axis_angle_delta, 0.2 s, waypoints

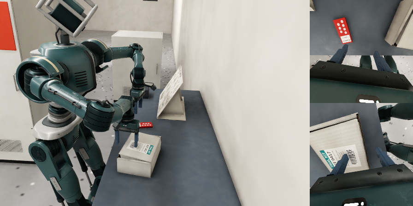R 326 -34 103, 0 -1 -100, -100 -3 0, 80. L 294 234 160, -1 0 -100, -1 -100 0, 76. Base. Camera 679 -975 753, -21 89 -40, 97 25 4

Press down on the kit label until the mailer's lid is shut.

right position: -0.1 0.0 -1.5; rotation: 0.37 -0.32 0.87 0.5
left position: 0.0 0.0 -0.1; rotation: 0.44 0.27 0.86 0.2
base: 0.0 0.0 0.0
